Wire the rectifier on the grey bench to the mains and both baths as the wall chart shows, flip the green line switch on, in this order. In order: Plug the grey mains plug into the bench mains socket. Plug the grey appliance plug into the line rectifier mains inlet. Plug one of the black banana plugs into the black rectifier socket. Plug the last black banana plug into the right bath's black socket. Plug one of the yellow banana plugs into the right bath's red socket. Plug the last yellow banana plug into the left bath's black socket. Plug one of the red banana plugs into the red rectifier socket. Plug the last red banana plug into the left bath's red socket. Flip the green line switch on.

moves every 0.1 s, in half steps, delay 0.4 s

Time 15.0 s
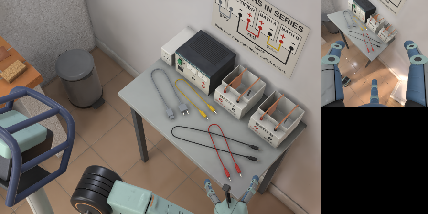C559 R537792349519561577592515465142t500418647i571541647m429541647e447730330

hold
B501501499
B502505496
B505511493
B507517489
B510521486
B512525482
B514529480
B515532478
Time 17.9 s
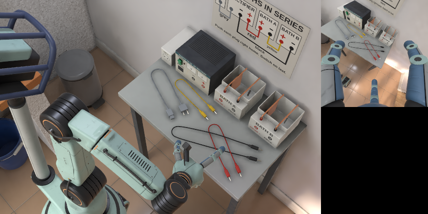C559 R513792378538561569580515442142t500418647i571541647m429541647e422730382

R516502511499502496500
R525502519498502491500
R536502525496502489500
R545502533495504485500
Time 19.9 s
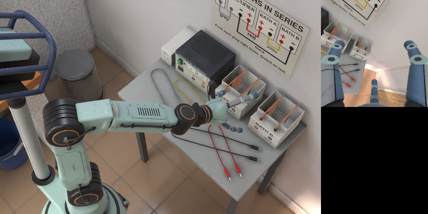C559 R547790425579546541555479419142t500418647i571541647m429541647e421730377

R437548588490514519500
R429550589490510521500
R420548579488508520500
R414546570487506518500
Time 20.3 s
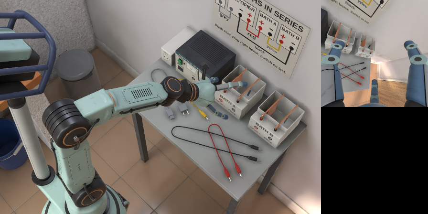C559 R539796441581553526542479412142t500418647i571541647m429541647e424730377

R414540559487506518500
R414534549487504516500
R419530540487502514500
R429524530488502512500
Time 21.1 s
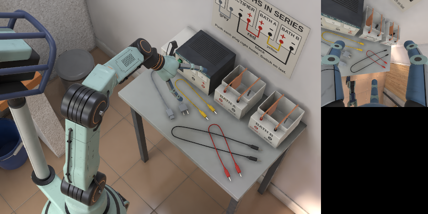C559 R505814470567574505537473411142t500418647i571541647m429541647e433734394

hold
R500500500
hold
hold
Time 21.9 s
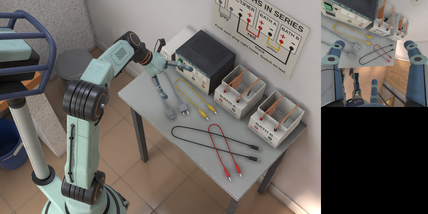C559 R493818473562579499538469413142t500418647i571541647m429541647e432735398

R507562518499534494500t500506500i491495500m509495500
R505558515499534494500t500505500i490495500m510495500
R504554513499534494500t500506500i490494500m510494500
R504550513497534493500t500507500i490494500m510494500
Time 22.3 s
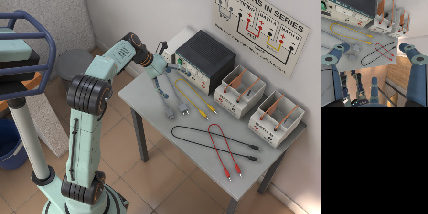C559 R494826475562578492528468409123t500430647i560535647m440535647e434738404

R506550513497534493500t500508500i490494500m510494500
R506550513497534495500t500508500i490494500m510494500
R506550513497536495500t500508500i490494500m510494500
R508550514497534495500t500509500i490494500m510494500
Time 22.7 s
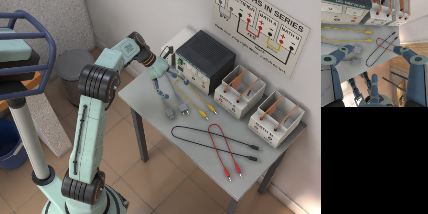C559 R495838478561575475501467406100t500438647i548528647m452528647e438747420

R508552514497534495500t500509500i495497500m505497500
R508552514497534495500t500511500i495497500m505497500
R508556514497536495500t500512500
R508558514495534495500t500503500i495497499m505497499
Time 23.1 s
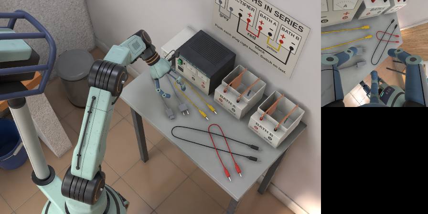C559 R496849481555572457475465410075t500448647i537521647m463521647e442760433

R508558514495530495500t500511497i483490494m517490494
R506552511496524497500t500505499i495497499m505497499
R504540509498514500500t500514497i488493496m512493496
R503528505t500499502i509505503m491505503
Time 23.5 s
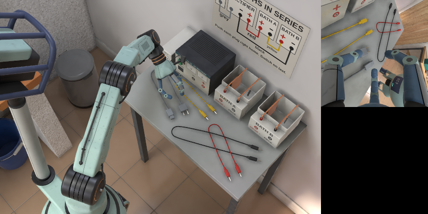C559 R498861483543569442451464420057t500461647i531518647m469518647e446777445

R502514502
Rt500494502
hold
R500500500
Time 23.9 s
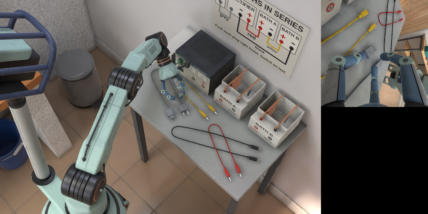C559 R499870486535567434440462430032t500472645i519511644m481511644e450795452

R500502498
R507514483500502498500
R516524468
R518528467500502500500
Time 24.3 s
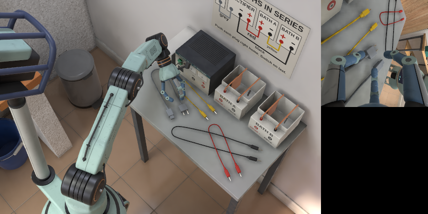C559 R499872486535567435440462429051t500466647i529517647m471517647e450796452

R516530470
R510528479502502500500
R504522487
R503516494
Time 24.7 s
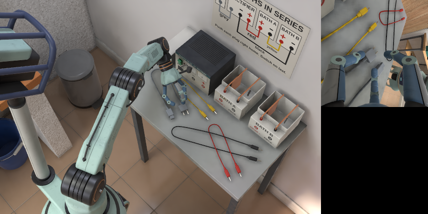C559 R501875481535567434439463430052t500466647i530517647m471517647e452795451

R501514496t500501500i499500500m501499500
R501516496t500506498i491495497m508494497
Rt500511497i483490494m515490494
R499512496t500514496i479488491m519487492
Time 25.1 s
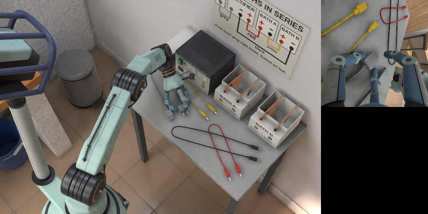C559 R503880478534567435438464430051t500467646i530517647m471517647e454794450

R498510498t500510497
Rt500511497i491495496m516485492
Rt500511497i496498500m513482493
Ri499499501
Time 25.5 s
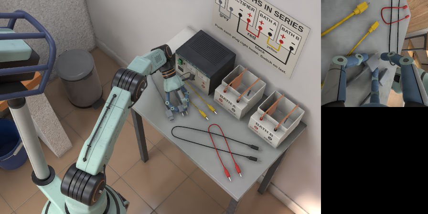C559 R503881478535568435438465430033t500475644i518510643m478516645e454795450

Rm512480492
hold
Ri499500499m511479491
hold
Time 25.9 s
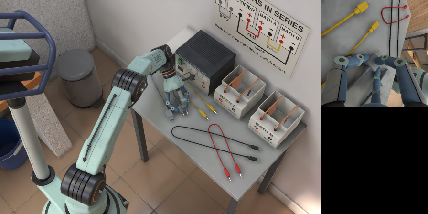C559 R503881478535567435438465430022t500477644i507504639m482518645e454795450

hold
R498494498m511478491
R496478497497496504500
R495458503498484502500t500510496i503501502m508481493
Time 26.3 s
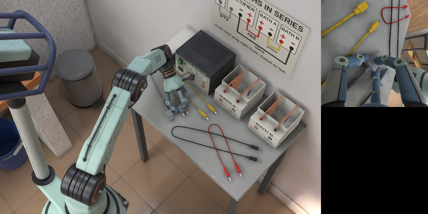C559 R503881478535567435438465430022t500477644i507504639m481518645e454795450

R490444510498470500500t500507498i509505505m503487497
R480448519498464500500t500506498i510505505m501490498
R475460528498462500500
R471478533498462500500t500506498m504491497
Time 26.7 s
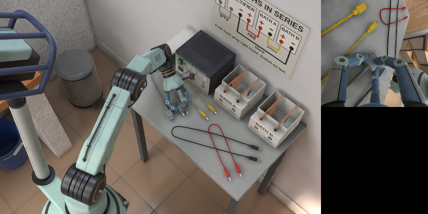C559 R503878477536567435440463429023t500475645i506504638m480515645e454793449

R471490537500462500500m506492497
R469496537500462500500
R470498533498462500500i499500499m508492496
R471500533500462498500i499500500m507493497
